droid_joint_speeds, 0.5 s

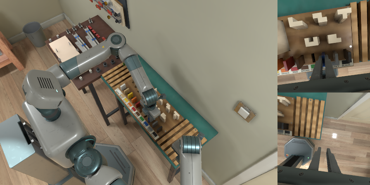R joints 94 82 -81 130 -81 99 -131, 407 -433 168, 0 0 -100, -1 -100 0, 21. L joints 96 1 -107 103 -89 72 -79, 473 -107 27, 0 0 -100, 0 -100 0, 9. Torso joints 721. Base. Camera 144 -550 1200, 28 46 -84, 80 -60 -6

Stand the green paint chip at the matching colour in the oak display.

[0.00, 0.00, 0.00, 0.00, 0.00, 0.00, 0.00, 0.84, 0.08, 0.03, 0.07, 0.03, 0.09, 0.06, -0.02, 0.82, 0.000, 0.000, 0.000, 0.000]
